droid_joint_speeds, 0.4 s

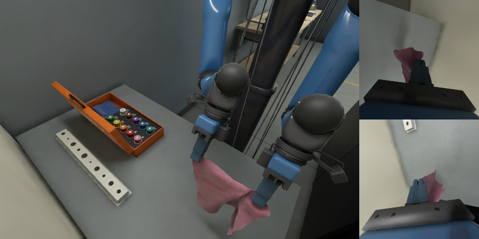R joints -37 18 111 -17 -106 -61, 515 37 297, 46 -1 -89, -89 0 -46, 2. L joints 0 6 127 0 -106 -90, 515 216 296, 46 0 -89, 89 0 46, 2. Torso joints 845. Base. Camera 774 164 701, -58 -44 -69, -63 77 4

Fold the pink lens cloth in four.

[0.04, -0.03, 0.04, 0.01, 0.00, -0.03, 1.00, 0.07, 0.00, -0.01, 0.03, 0.00, -0.05, 1.00, 0.000, 0.000, 0.000, 0.000]
